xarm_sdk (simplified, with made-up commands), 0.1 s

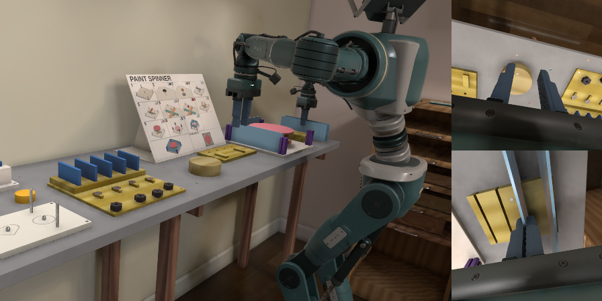R 423 -396 71, 0 0 -100, 0 -100 0, 2. L 280 382 179, 0 0 -100, -1 100 0, 34. Base. Camera -314 1342 389, 53 -81 -25, -81 -57 10
right.set_servo_cartesian([423.4, -396.1, 71.3, 179.9, -0.1, 0.2])
right.set_gripper_position(15)
left.set_servo_cartesian([280.3, 382.3, 179.0, -180.0, 0.0, -179.4])
left.set_gripper_position(261)
base.move(0.0, 0.0, 0.0)

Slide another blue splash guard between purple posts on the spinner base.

right.set_servo_cartesian([423.4, -396.1, 75.9, 179.9, -0.1, 0.2])
right.set_gripper_position(0)
base.move(-0.1, 0.0, 0.0)
